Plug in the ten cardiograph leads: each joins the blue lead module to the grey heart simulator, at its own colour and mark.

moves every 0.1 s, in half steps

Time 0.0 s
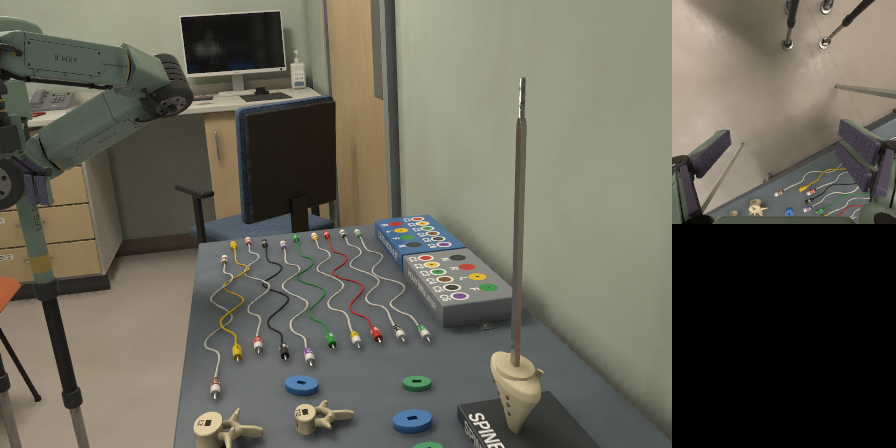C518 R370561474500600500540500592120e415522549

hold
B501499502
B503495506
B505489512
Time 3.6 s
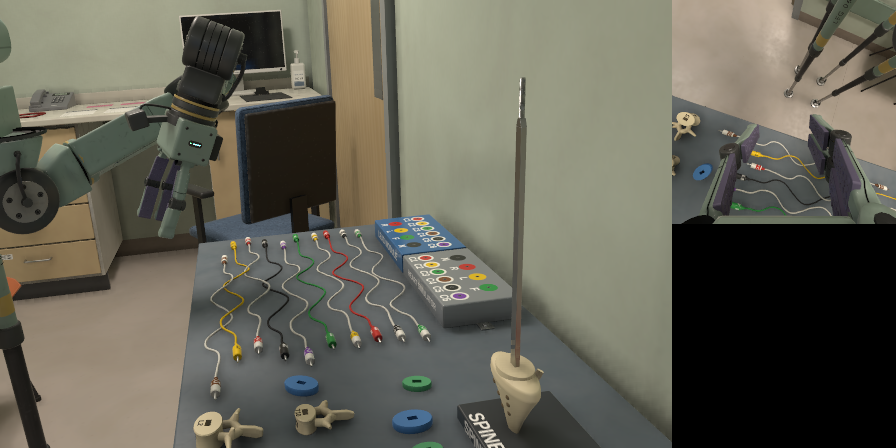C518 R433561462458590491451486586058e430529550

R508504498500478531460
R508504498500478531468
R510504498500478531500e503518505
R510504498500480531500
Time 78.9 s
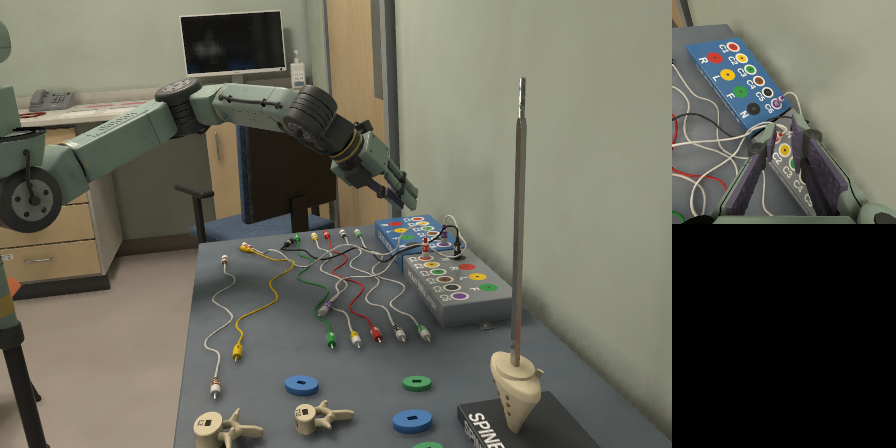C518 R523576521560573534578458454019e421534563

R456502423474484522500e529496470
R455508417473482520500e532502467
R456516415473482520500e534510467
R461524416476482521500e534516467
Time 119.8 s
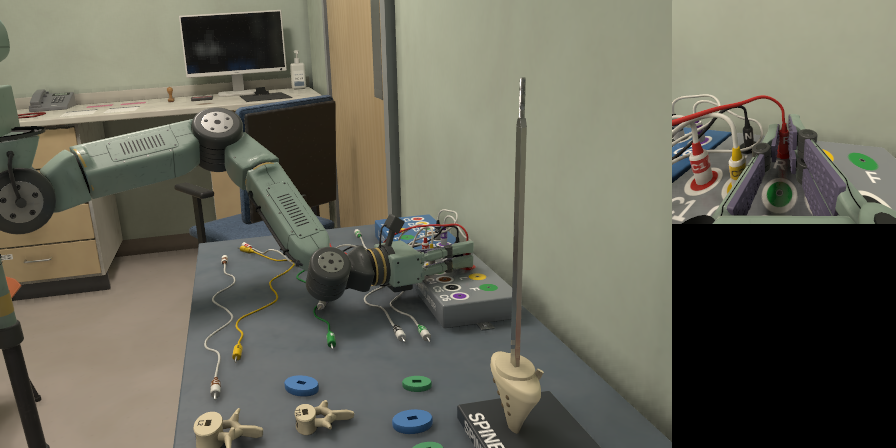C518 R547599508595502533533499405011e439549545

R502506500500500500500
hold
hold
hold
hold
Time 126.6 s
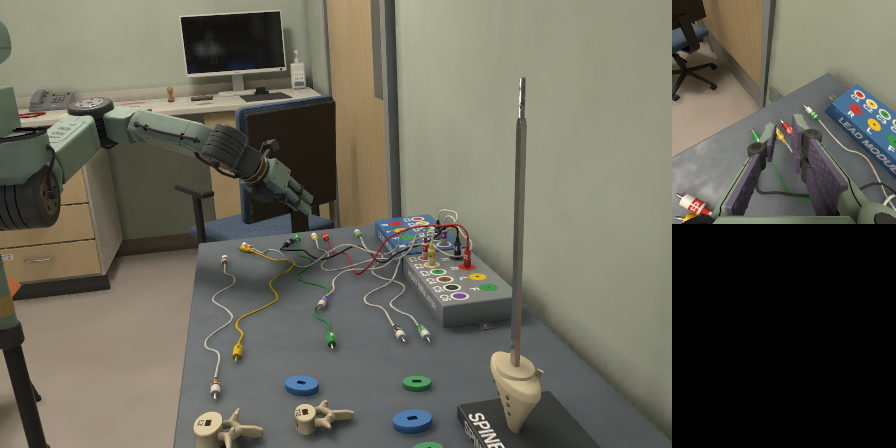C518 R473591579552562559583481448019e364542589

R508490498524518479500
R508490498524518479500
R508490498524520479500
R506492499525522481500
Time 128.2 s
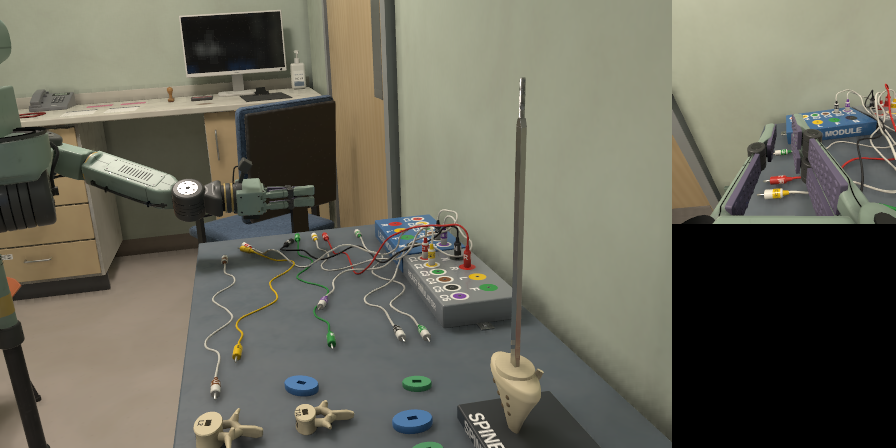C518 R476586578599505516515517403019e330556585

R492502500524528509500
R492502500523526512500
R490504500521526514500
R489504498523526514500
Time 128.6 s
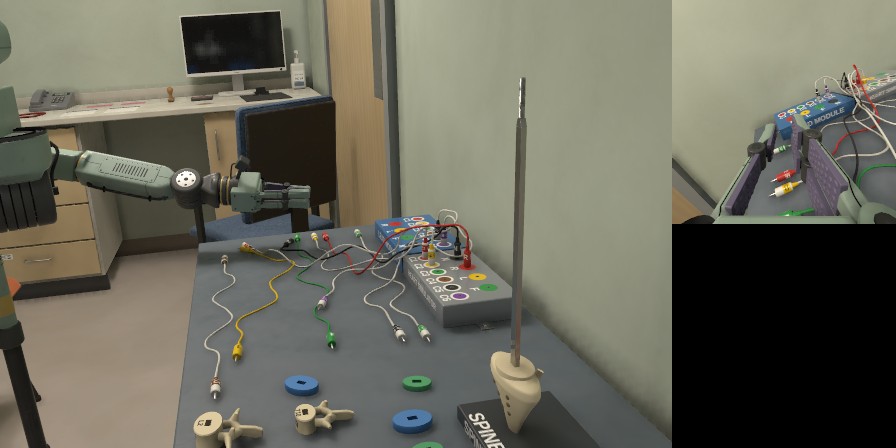C518 R474586578599512497493535407019e325559583

R487504498524526516500
R489504498522526518500
R489506498520526518500
R489506498520526518500
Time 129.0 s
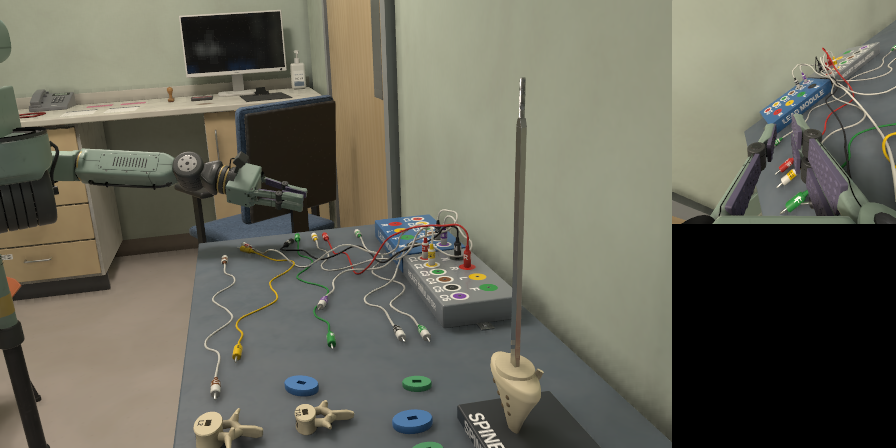C518 R471588578595527481470548417019e323562582

R487506498520524518500
R489508498520524520500
R489508498520524520500
R489508498522524520500
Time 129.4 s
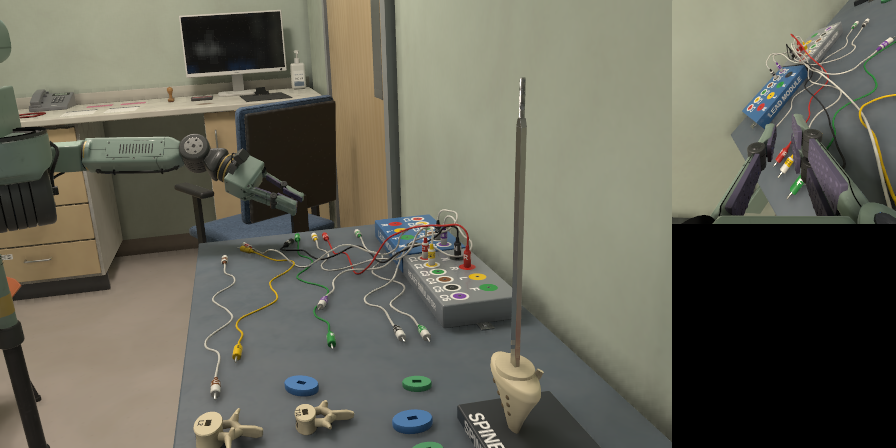C518 R469589578585544470449554433019e327558584

R490508500522524520500
R491510498521524522500
R491510498521524522500
R491510498521522522500
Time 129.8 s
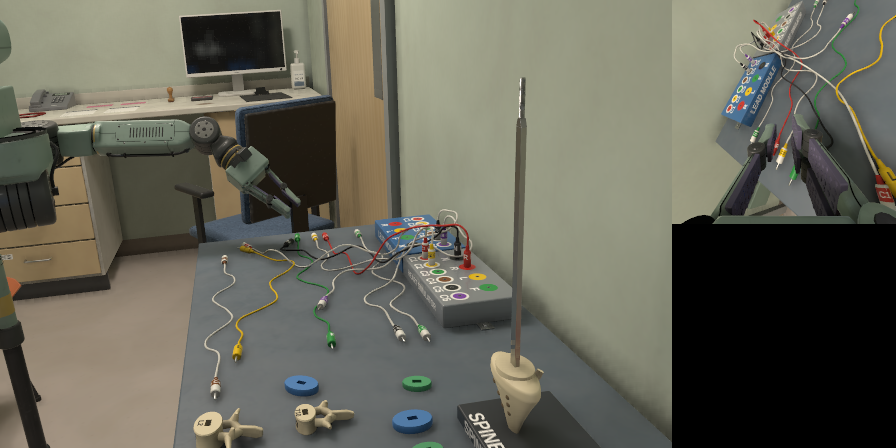C518 R466591577571561465430554453019e334550586

R494510499520522520500
R493512497523522522500
R494512499523522522500
R493512497523522522500
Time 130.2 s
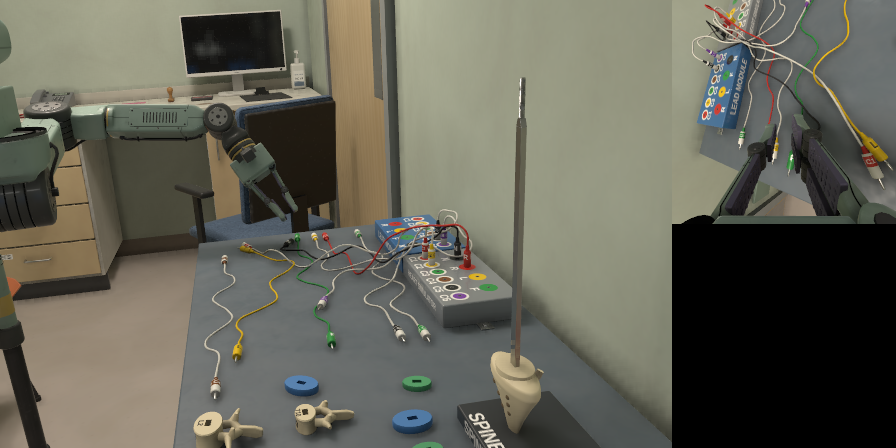C518 R465594577553577466416547475019e342541587

R493512497522522520500
R495512497524522520500e546452495
R496512499524522520500
R496514499524522520500
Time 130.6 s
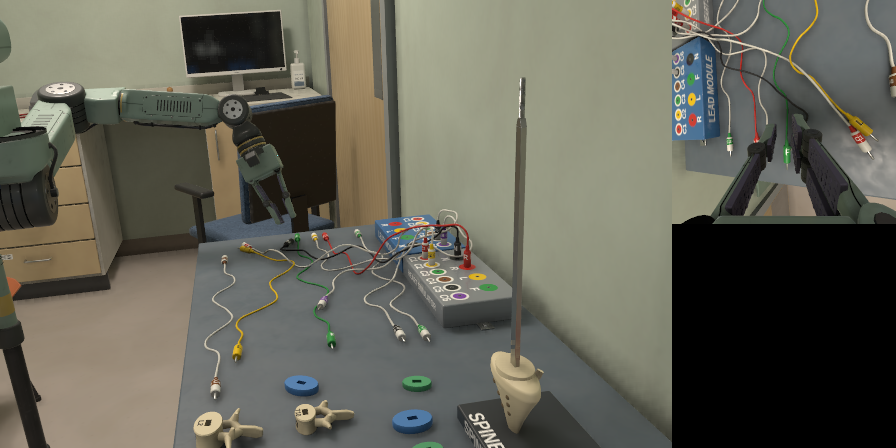C518 R464596577536589473407536497019e352532586

R498516498524522520500e545486499
R497516496524520520500e543496502
R497516496526520517500e541504502
R500516498528522517500e541506502
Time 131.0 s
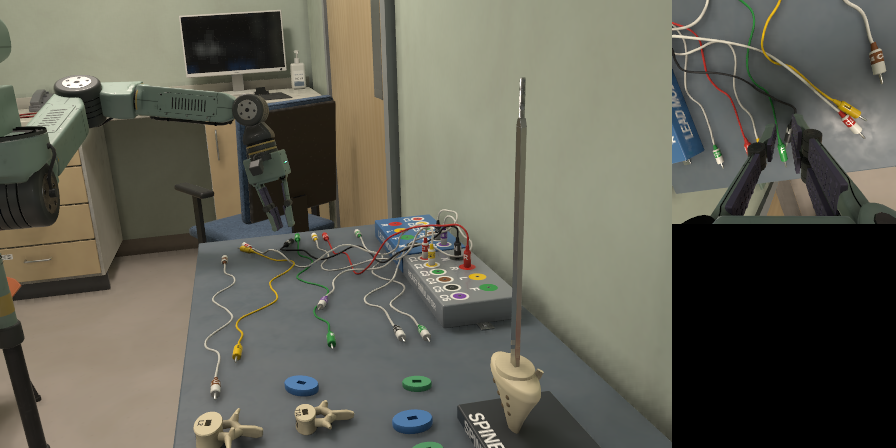C518 R463600576519597486404522518019e361531586

R500516498525520515500
R502510498516512511500
hold
hold
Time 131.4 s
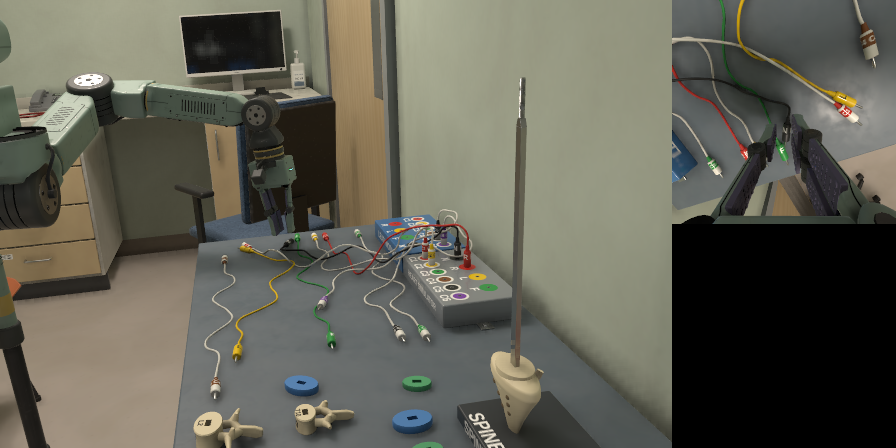C518 R463602576511599497405511529019e367530585

hold
R500508498511508506500e513514504
R500516498520516510500e527514503
R502512498516512507500e522504500
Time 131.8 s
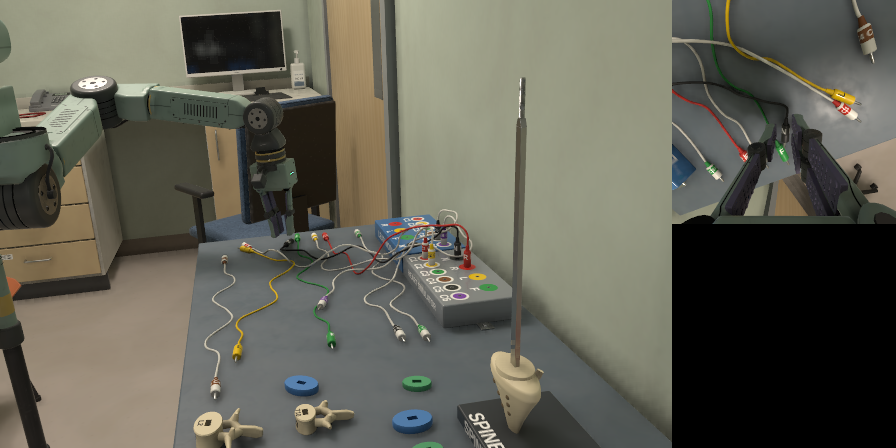C518 R463604576507600504407505535019e370532586

hold
hold
hold
R499516504499500504500
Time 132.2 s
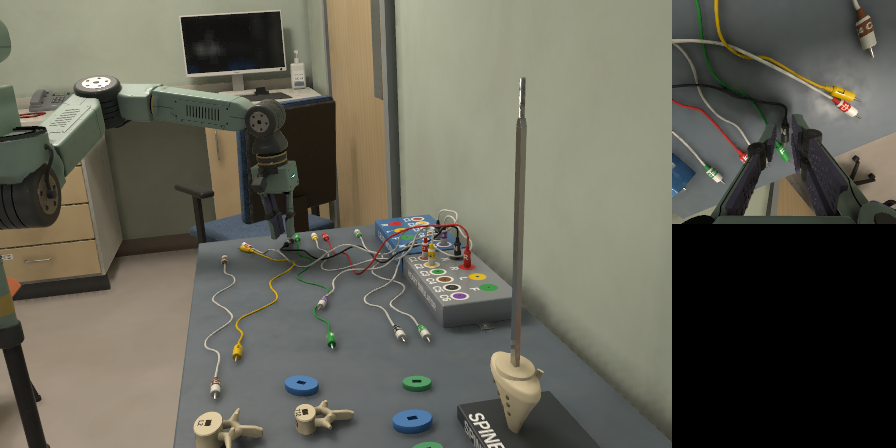C518 R463604576506600507407503537019e371531586

R500528510500500508500
R502532508499500506500
R500526502
R498518500
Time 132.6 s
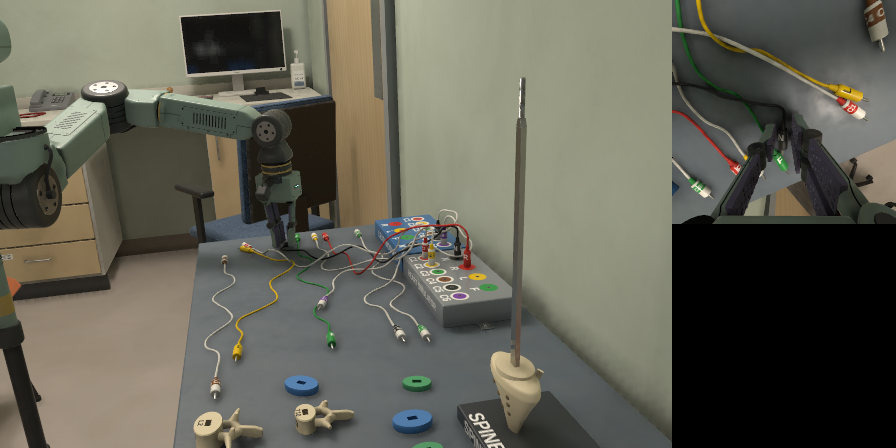C518 R463610577502600506407500537019e374534586

R498510500
R500506500
R500504500500500500481
hold
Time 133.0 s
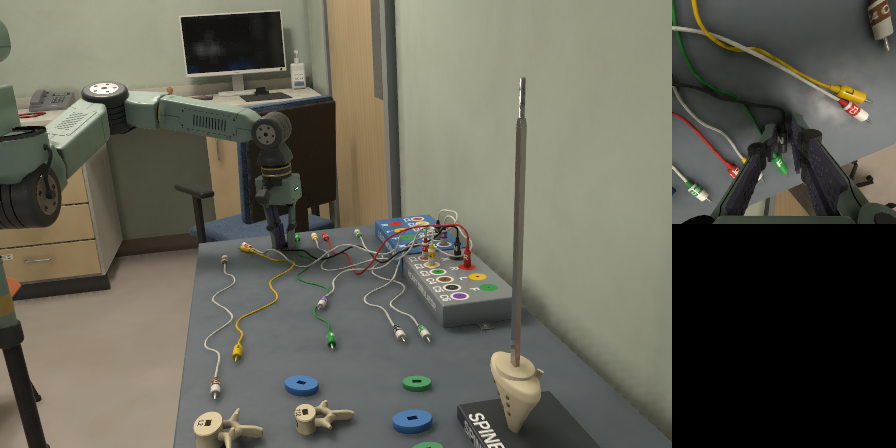C518 R463611577502600506407499537017e374535586

hold
hold
hold
hold
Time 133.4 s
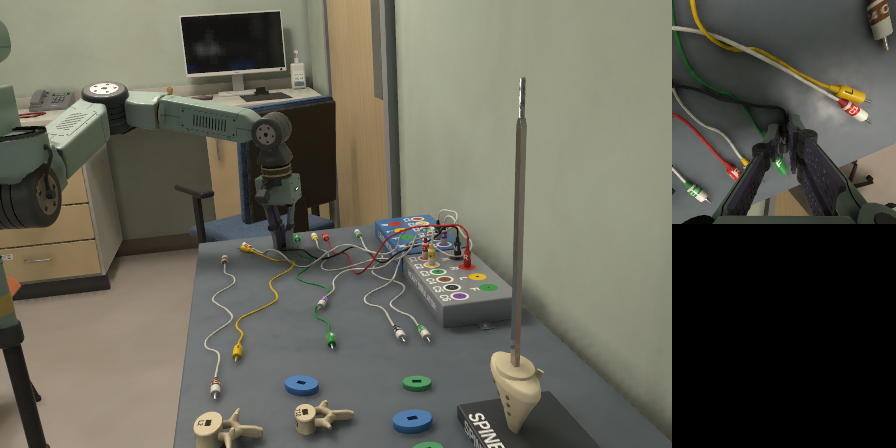C518 R463611577502600506407499537011e374535586

hold
hold
R502488500485494499500
R504474499471488498500
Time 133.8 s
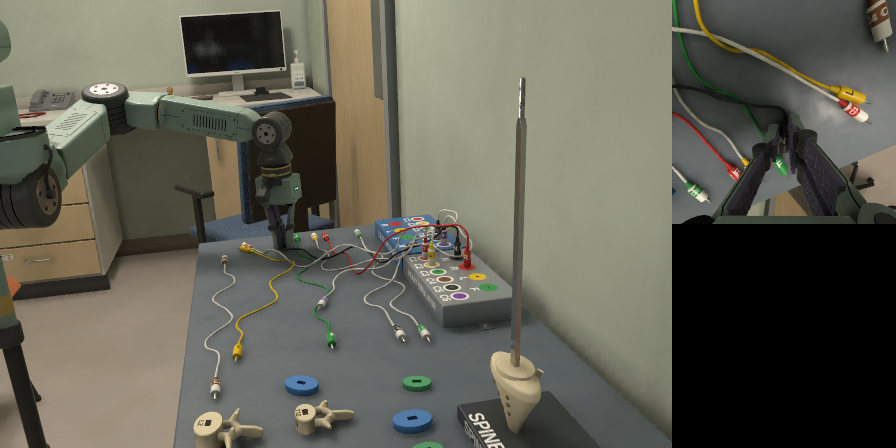C518 R463610577502600502407501536011e373535587

R506464499465486497500
R507462496464486495500
R511460492464488495500
R515458491464488495500
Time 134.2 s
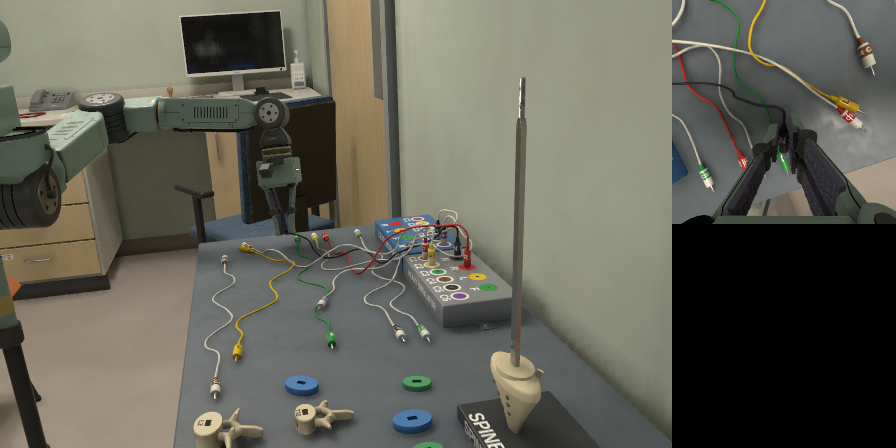C518 R465602576506597476404512524011e370541588

R518456488466488493500
R519456484466488493500
R523456481465486491500
R529456480467486490500
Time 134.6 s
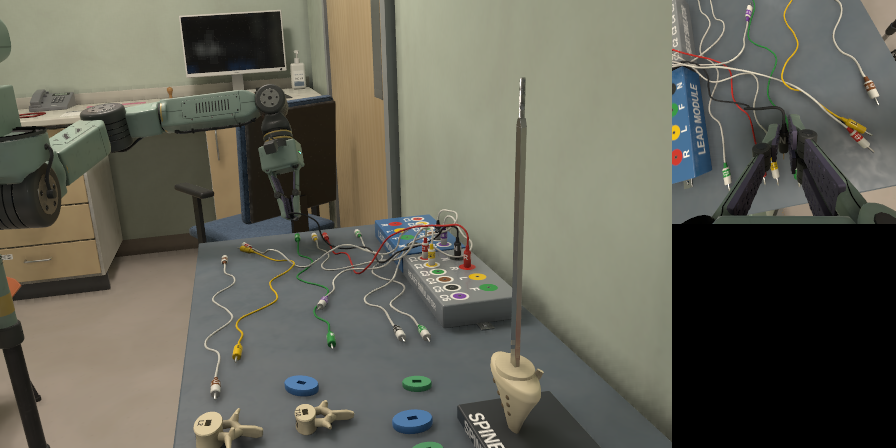C518 R469592573515587453403522510011e371546589

R534454477467486488500
R538454474467484486500
R543454471469482486500
R549456470471482485500
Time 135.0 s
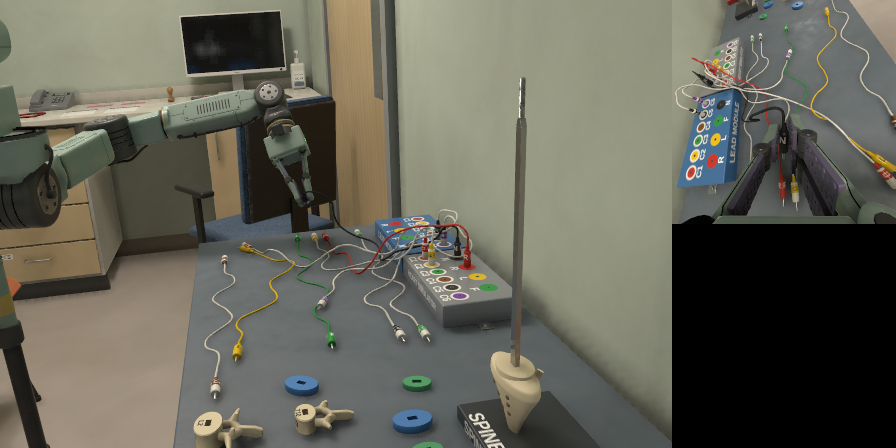C518 R477582567529571436405531492011e372552590

R553460467473480485500
R556464464473476485500e496524501
R558468466476474484500
R560474465479472486500
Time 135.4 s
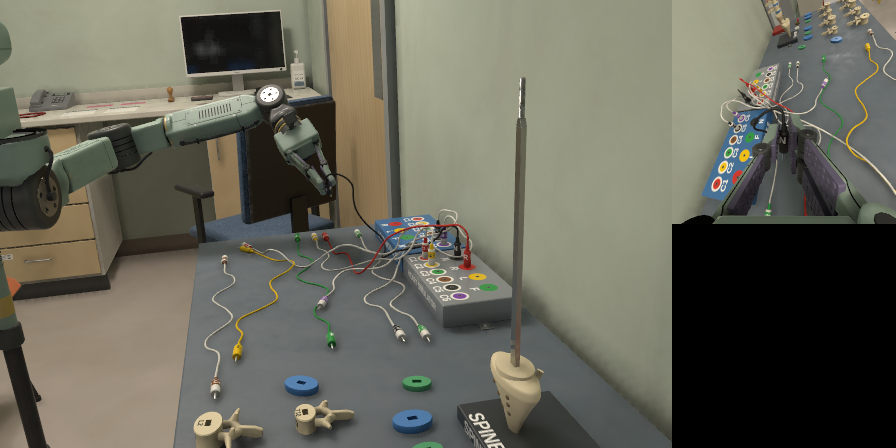C518 R489574560547554430412537470011e373557590

R562480465479470488500
R561488467480468490500
R559496470480466492500
R556502473480468494500
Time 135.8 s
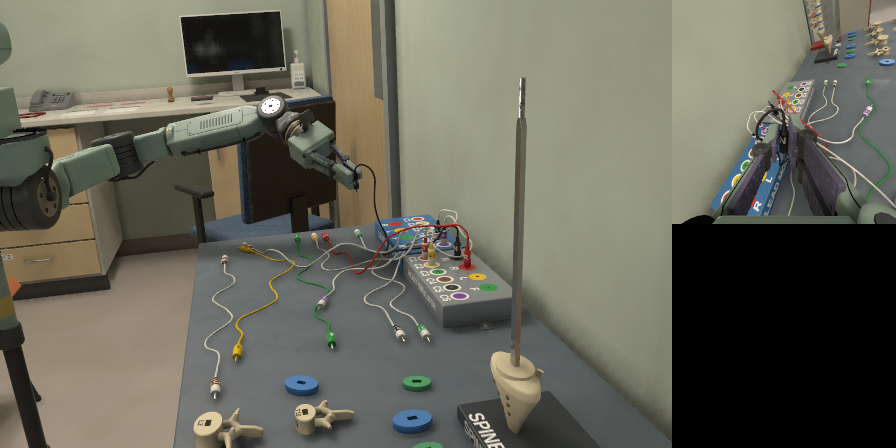C518 R503571553566540436425536445011e373561590

R552508475478468494500
R549514478478468494500
R543516479478470494500
R537520482476472495500
